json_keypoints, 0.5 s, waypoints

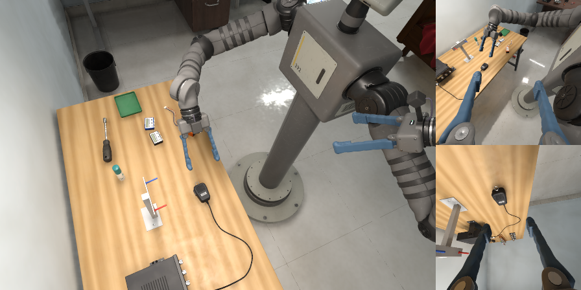R 544 94 171, 2 64 -77, -100 4 0, 85. L 217 292 434, 40 -64 -65, -89 -45 -11, 124. Camera 719 489 986, -26 -45 -85, -91 42 6
{"right": {"points": [541.6, 16.7, 263.2, 596.7, 91.9, 171.2, 491.9, 95.9, 171.4]}, "left": {"points": [168.5, 369.3, 512.6, 152.8, 260.3, 426.4, 280.7, 324.4, 442.2]}}

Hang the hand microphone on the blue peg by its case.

{"right": {"points": [572.1, 66.5, 177.5, 621.1, 141.0, 81.6, 516.3, 136.3, 81.7]}, "left": {"points": [168.5, 369.6, 512.4, 152.7, 260.4, 426.4, 280.7, 324.4, 442.1]}}
